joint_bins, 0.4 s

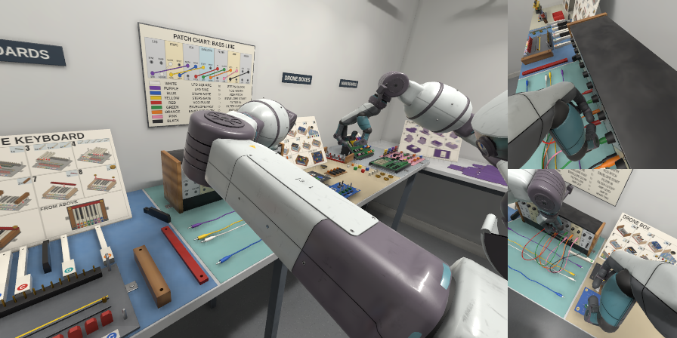R joints 150 79 -86 112 99 -88 35, 624 -400 237, -22 16 -96, 98 7 -21, 8, tips 24 38 133, 26 78 135, 9 54 92. L joints 138 6 -96 73 83 -100 164, 863 -122 94, 30 -32 -90, 1 -94 34, 0, tips 24 -45 133, 28 -68 135, 9 -56 79. Torso joints 281. Base. Camera 226 441 450, 70 -62 -36, -64 -76 7

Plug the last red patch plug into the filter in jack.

128 128 128 128 128 128 128 17 128 128 128 128 128 128 128 128 128 128 128 128 126 128 128 126 0 129 121 124 130 135 123 128 128 128 128 128 128 128
